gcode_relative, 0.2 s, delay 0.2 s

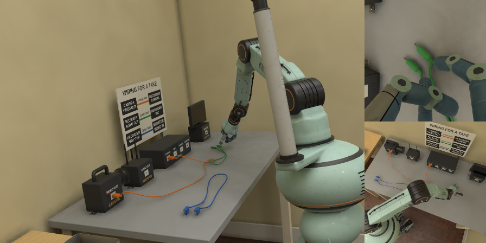R 627 -251 47, 65 -9 -75, -74 10 -66, 31, tips 0 28 103, 18 11 146, -18 10 146. Base. Camera -786 1227 587, 75 -64 -20, -66 -74 -12

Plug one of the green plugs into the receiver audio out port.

G91 G1 X11.4 Y-1.5 Z-9.3 A0.1 B0.0 C-2.0 S30.6
